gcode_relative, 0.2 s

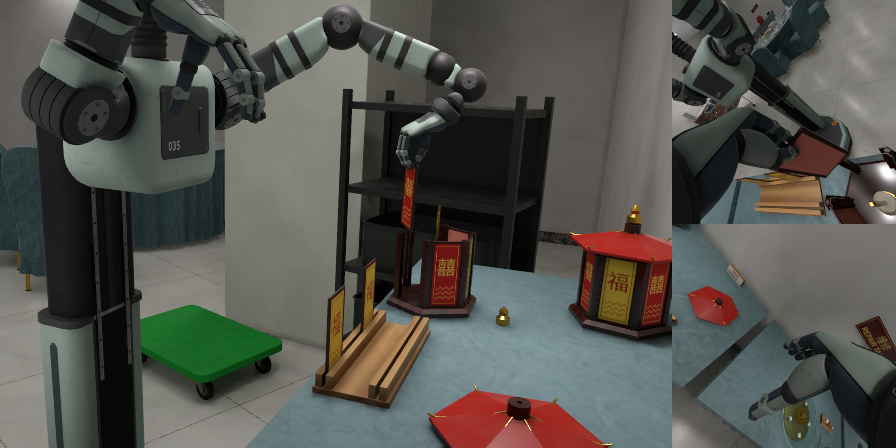R 428 -366 460, 0 0 -100, 100 0 0, 81, tips 13 -10 103, 18 89 104, 3 90 105, -11 90 102. L 462 349 331, -9 5 -100, 89 46 -5, 0, tips 13 -33 104, 18 -45 105, 3 -45 104, -10 -43 102. Base. Camera 783 -920 487, -35 91 -22, 93 37 4

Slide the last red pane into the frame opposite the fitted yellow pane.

T1 G91 G1 X-0.3 Y1.0 Z0.4
T2 G91 G1 X-8.0 Y27.6 Z6.9 A0.4 B0.1 C-15.8 S0.2
